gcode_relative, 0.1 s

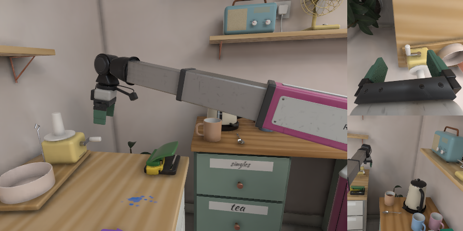R 415 -775 160, 17 -11 -98, 53 85 0, 94. Camera 587 -75 342, -54 -80 -27, -82 57 -3

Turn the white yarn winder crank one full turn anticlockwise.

G91 G1 X5.8 Y-1.6 Z-6.0 A0.2 B-0.1 C-0.5 S94.0
